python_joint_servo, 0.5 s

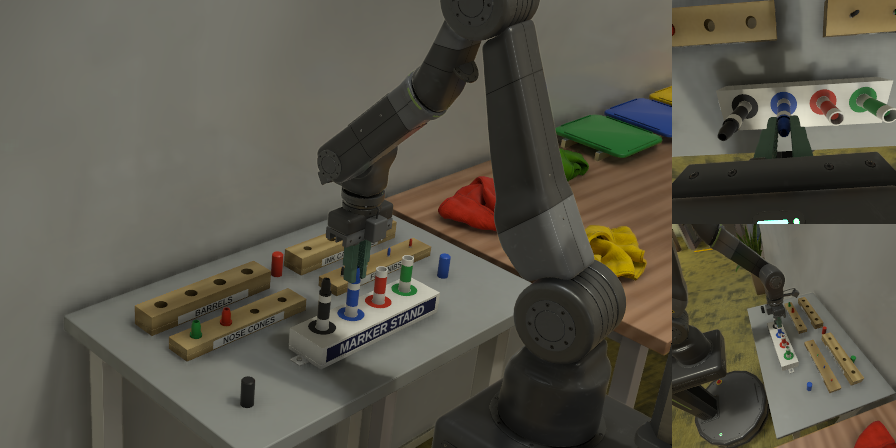R joints -6 33 104 0 43 6, 466 -21 122, 0 0 -100, 1 -100 0, 15. Torso joints 492. Base. Camera -517 1135 960, 60 -67 -44, -72 -69 8
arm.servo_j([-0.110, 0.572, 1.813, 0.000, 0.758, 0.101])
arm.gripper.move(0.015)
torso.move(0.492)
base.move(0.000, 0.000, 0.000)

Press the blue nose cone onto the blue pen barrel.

arm.servo_j([-0.110, 0.585, 1.818, 0.000, 0.743, 0.103])
arm.gripper.move(0.009)
torso.move(0.491)
